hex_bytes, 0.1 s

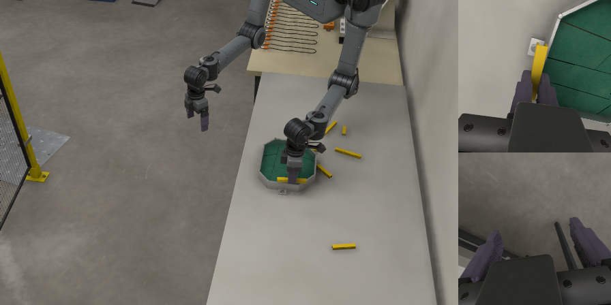R -119 1242 1604, 0 100 0, -57 0 82, 94. L 225 1231 1268, 0 100 -1, 8 1 100, 12. Base. Camera 1301, 0 66 75, 100 -1 0

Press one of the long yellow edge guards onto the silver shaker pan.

80080080080080080000084F81A7FF7FE80284DFFF800800800
